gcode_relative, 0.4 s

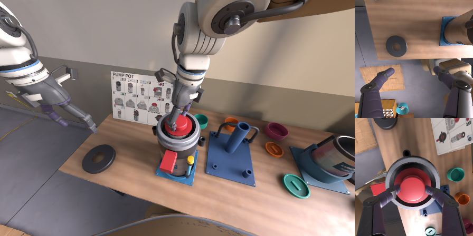R 354 -2 318, 7 13 -99, 87 -50 -1, 48, tips 0 -36 146, 0 29 146. L 317 293 329, 0 0 -100, -24 -97 0, 86, tips 0 52 146, 0 -51 147. Base. Camera 102 2 595, 68 0 -73, 1 -100 0

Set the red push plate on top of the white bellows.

T1 G91 G1 X-0.4 Y0.7 Z-3.9 A0.0 B0.0 C0.0 S17.9
T1 M100 (thumb) 0.0 -3.6 0.9
T1 M100 (index) 0.0 5.0 2.2
T2 G91 G1 X0.0 Y0.0 Z0.0 A0.0 B0.0 C0.0 S86.3
